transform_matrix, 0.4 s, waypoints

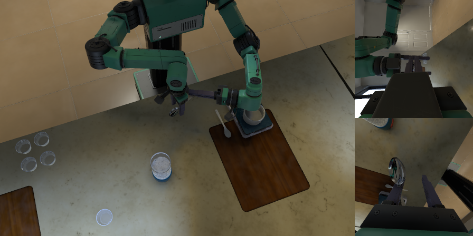R 469 -121 180, 2 0 -100, -97 -23 -2, 45. L 453 -58 235, -51 -86 -9, -6 14 -99, 3. Camera 1028 -317 1363, -40 14 -91, 33 94 0
right matrix: 0.230 -0.973 0.020 0.469 -0.973 -0.230 0.002 -0.121 0.003 -0.020 -1.000 0.180; gripper: 0.045
left matrix: -0.859 -0.060 -0.509 0.453 0.497 0.139 -0.856 -0.058 0.122 -0.988 -0.090 0.235; gripper: 0.003

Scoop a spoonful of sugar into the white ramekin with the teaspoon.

right matrix: -0.052 -0.999 0.006 0.471 -0.999 0.052 -0.001 -0.115 0.001 -0.006 -1.000 0.180; gripper: 0.048
left matrix: -0.853 -0.054 -0.519 0.446 0.510 0.125 -0.851 -0.064 0.111 -0.991 -0.079 0.236; gripper: 0.000
